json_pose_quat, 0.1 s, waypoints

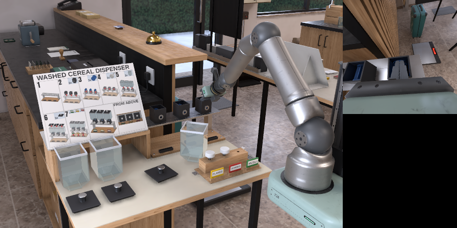R -12 -715 194, 5 -76 -65, -100 -1 -6, 1. Base. Camera 922 714 809, -43 -82 -38, -88 47 0
{"arm": {"position": [-0.012, -0.715, 0.194], "rotation": [0.274, 0.635, -0.648, 0.318], "gripper": 0.001}, "base": [0.000, 0.000, 0.000]}

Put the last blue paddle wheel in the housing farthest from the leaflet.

{"arm": {"position": [-0.012, -0.715, 0.192], "rotation": [0.273, 0.636, -0.649, 0.315], "gripper": 0.000}, "base": [-0.001, 0.000, 0.000]}
